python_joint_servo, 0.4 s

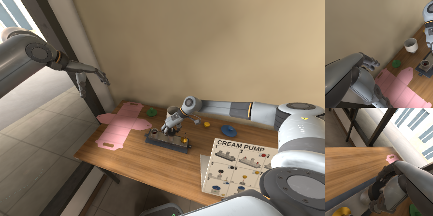R joints 53 72 -76 94 -58 49 102, 483 -162 945, 0 -1 -100, 1 100 -1, 54, tips 16 11 124, 27 80 125, 6 82 124, -13 42 59. L joints 62 70 -36 107 91 -74 6, 603 177 1235, 0 0 -100, -71 70 -1, 96, tips 17 13 122, 29 -106 123, 6 -107 125, -18 -107 121. Torso joints 744. Base. Camera 131 -19 1504, 71 -17 -69, -23 -97 0
right.servo_j([0.918, 1.253, -1.319, 1.638, -1.014, 0.861, 1.788])
right.gripper.move(0.054)
right.move_thumb(0.016, 0.011, 0.124)
right.move_index(0.027, 0.080, 0.125)
right.move_middle(0.006, 0.082, 0.124)
right.move_ring(-0.013, 0.042, 0.059)
left.servo_j([1.089, 1.214, -0.631, 1.872, 1.585, -1.295, 0.103])
left.gripper.move(0.096)
left.move_thumb(0.017, 0.013, 0.122)
left.move_index(0.029, -0.106, 0.123)
left.move_middle(0.006, -0.107, 0.125)
left.move_ring(-0.018, -0.107, 0.121)
torso.move(0.744)
base.move(0.000, 0.000, 0.000)

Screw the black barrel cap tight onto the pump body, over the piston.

right.servo_j([0.989, 1.097, -1.326, 1.438, -0.998, 1.217, 1.385])
right.gripper.move(0.052)
right.move_thumb(0.017, 0.012, 0.124)
right.move_index(0.026, 0.081, 0.125)
right.move_middle(0.006, 0.082, 0.125)
right.move_ring(-0.013, 0.041, 0.066)
left.servo_j([1.088, 1.214, -0.631, 1.870, 1.586, -1.295, 0.100])
